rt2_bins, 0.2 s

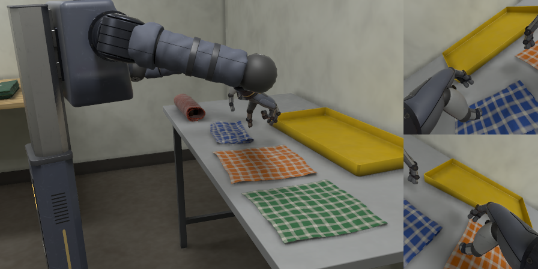R 575 -67 98, 4 22 -98, 99 -16 1, 59, tips 15 9 124, 24 84 125, 6 84 125, -10 40 66, -22 40 59. L 630 139 98, -7 -20 -98, -94 35 0, 60, tips 15 -9 124, 24 -84 125, 6 -84 125, -10 -41 66, -21 -40 59. Base. Camera -224 -1229 530, 42 85 -32, 89 -45 -4

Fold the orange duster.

0 109 90 135 128 127 128 97 128 128 128 128 128 128 128 128 128 128 128 128 128 128 128 109 90 135 126 126 127 96 128 128 128 128 128 128 128 128 128 128 128 128 128 129 129 128 128 128
